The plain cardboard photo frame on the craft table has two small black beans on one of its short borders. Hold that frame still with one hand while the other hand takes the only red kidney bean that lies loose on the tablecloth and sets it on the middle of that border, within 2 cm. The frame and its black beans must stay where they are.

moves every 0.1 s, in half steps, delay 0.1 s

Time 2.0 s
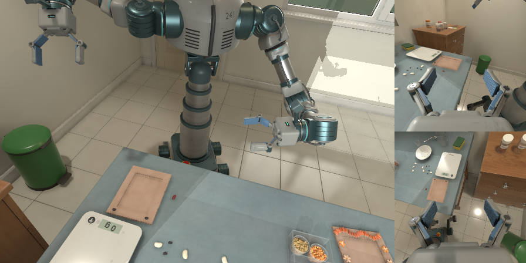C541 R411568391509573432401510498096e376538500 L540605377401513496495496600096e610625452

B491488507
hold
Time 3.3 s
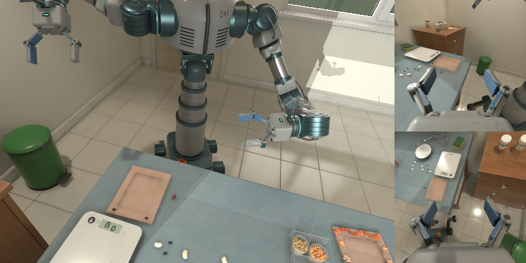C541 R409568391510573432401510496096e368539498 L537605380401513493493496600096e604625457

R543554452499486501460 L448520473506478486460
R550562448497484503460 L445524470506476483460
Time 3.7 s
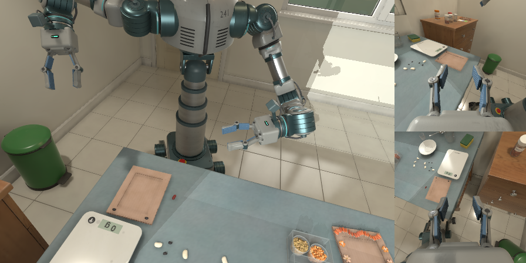C541 R419582380517572433402508484037e364542480 L525611373406525479476493597037e601626454

R558566460497484503500 L454526475507474485500
R561570462497484503500 L455528477507474482500
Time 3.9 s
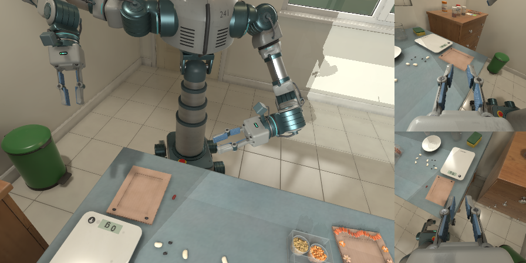C541 R423588376519572434402507479022e363543475 L521613371409531473469491595030e600626453

R561572468497484503500 L459528478507474482500
R563572472497484503500 L461528480507474482500
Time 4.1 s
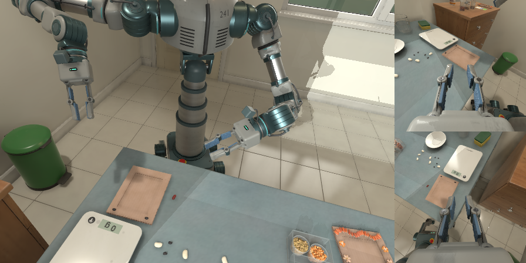C541 R432598371524572435404506472022e362551460 L514618367415539464458491590030e596626451

R564574479497482503500 L462530481507474482500
R564574485497482503500 L465530484507474482500e441518488
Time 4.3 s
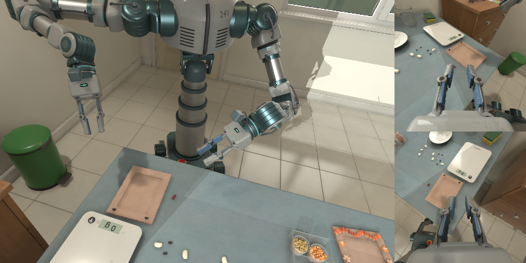C541 R438607368527572436406505465022e364558452 L510621365422546458449492586030e592627449

R564574491497484503500 L468528487507472482500e424526496
R565576498497484503500 L469528488507472482500e407532505
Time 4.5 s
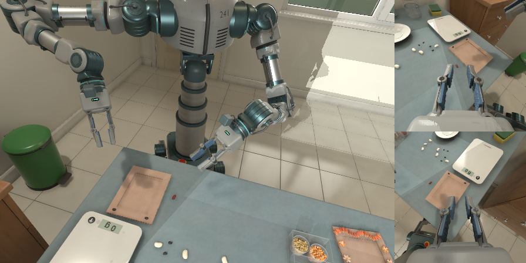C541 R445615366531572438409503459022e366564445 L506625363430553452440493580030e584630448

R565574506497484503500 L472530491507474482500e390534516
R564570511497484503500 L475532494509474483500e384528521
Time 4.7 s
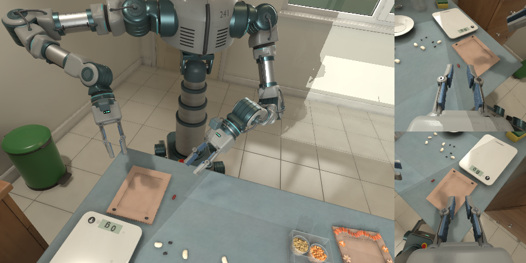C541 R451622365533572439411502455022e367568442 L504628362436557448434494575030e579631449

R551554512497488503500 L479530496507474485500e394518523
R537538515499492501500 L484526498506478486500e412510522
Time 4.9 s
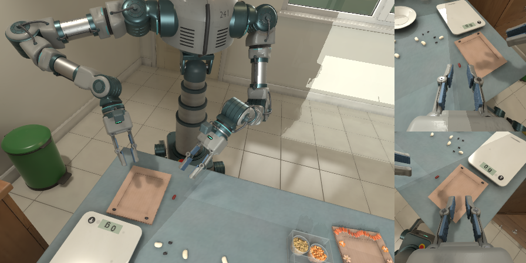C541 R457630366536572440414501450022e370574437 L500631361445563445427496569030e567635451

R520518509 L491514503504488490500e448504512
L499502504501494496500
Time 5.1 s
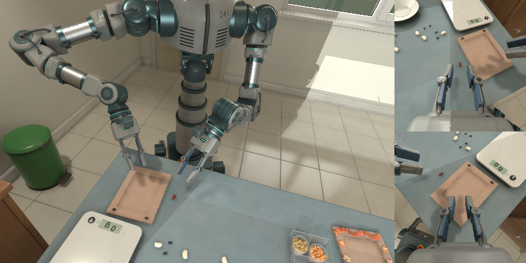C541 R462636368537572441416500446022e372579434 L498635360454567442421499562030e555636454

hold
L501498501
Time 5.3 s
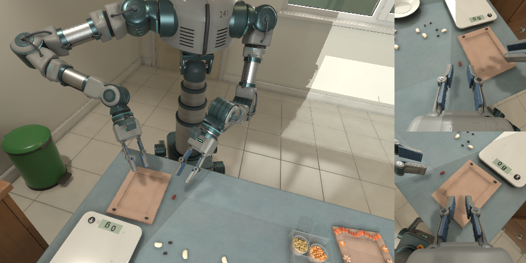C541 R462636368537572441416500446022e372579434 L498635361455568442420500561030e555636454

hold
hold
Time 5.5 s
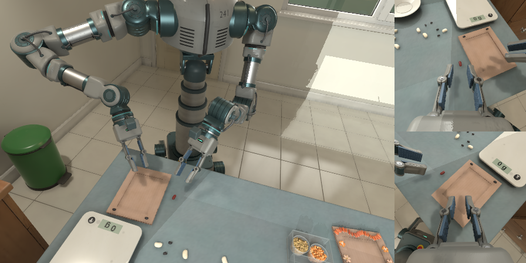C541 R462636368537572441416500446022e372579434 L498636360456568442420500560030e554636454

R501494504 L503494503
L501494504
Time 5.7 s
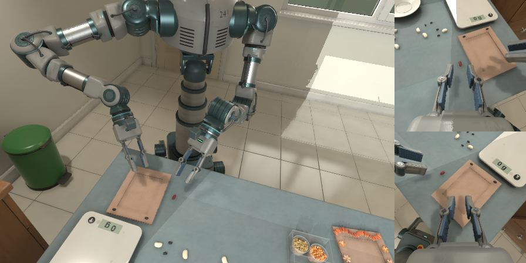C541 R462636368537572441416500446022e372579434 L498636360456568442420500561030e554636454

hold
R501496501
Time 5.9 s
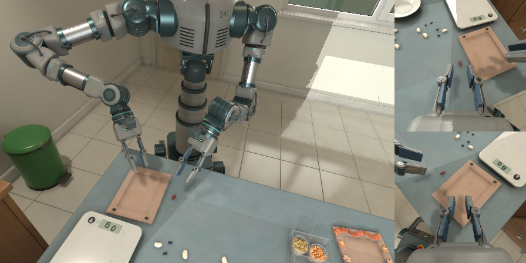C541 R462636368537572441416500447022e372579434 L498635361456568442420500561030e554636454

L501496501
hold
R503508500 L497504494500500500489
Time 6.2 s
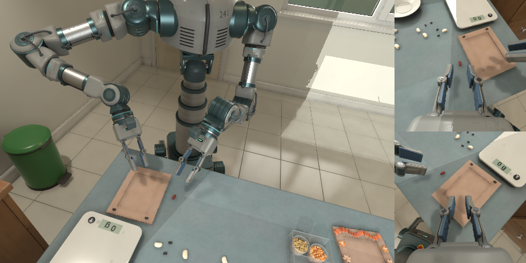C541 R462636368537572441416500447022e372579434 L498635361456568442420500561030e554636454

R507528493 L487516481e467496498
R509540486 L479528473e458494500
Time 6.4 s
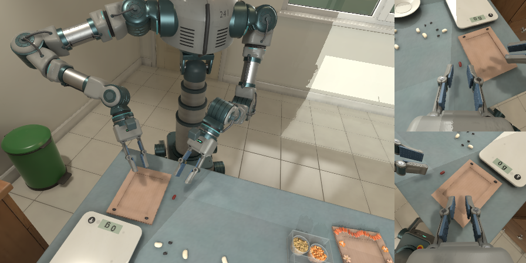C541 R463637368537572441416500447022e372580434 L497637359456568442420500561025e554636454

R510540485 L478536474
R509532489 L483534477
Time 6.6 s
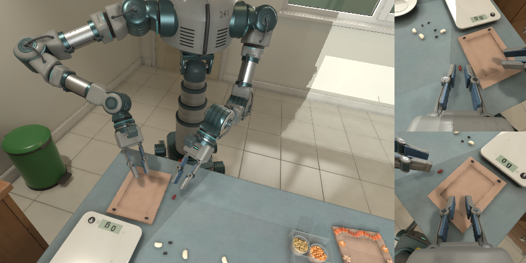C541 R464644365537572441416500446022e375584432 L494642355455568442421500561019e548635454

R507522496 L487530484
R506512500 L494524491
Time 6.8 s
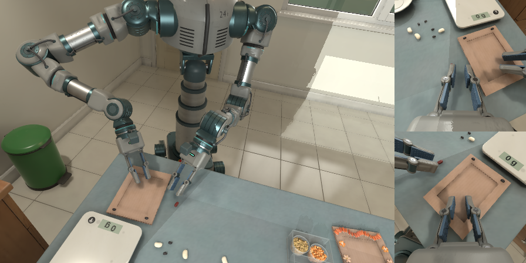C541 R464646364537572441416500446022e375585432 L492645353455568442421500561019e548635453

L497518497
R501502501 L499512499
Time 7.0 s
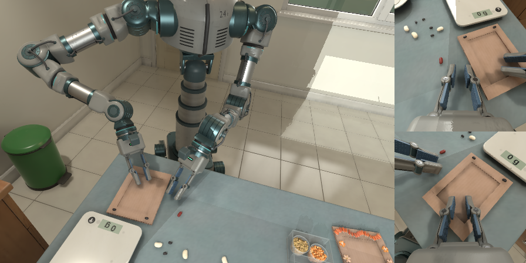C541 R464647364537571441416500446022e376586432 L492647353456568442420500561019e547635453

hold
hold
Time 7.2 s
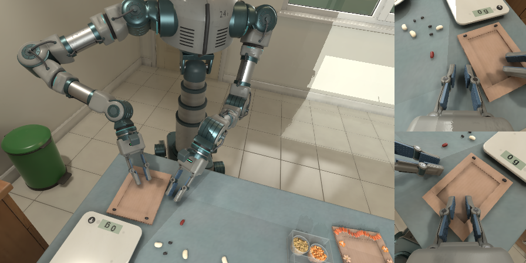C541 R464647364537571441416500446022e376587432 L491649352456568442420500561019e547635454

hold
L507474490500500500511
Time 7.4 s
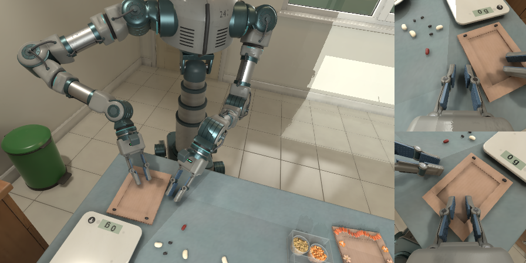C541 R464647364537571441416500446022e376587432 L491649352456568442420500561019e547635454

L514456475
L523458452499500501500e510472451
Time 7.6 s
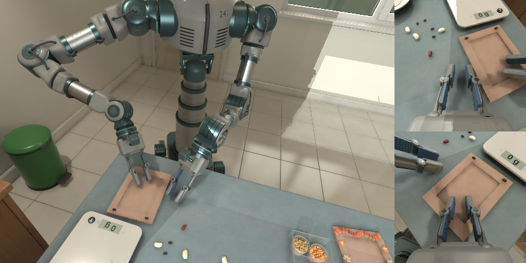C541 R464647364537571441416500446022e376587432 L492645350456568442420500561029e547634452

L530472434e516464442
L530492431
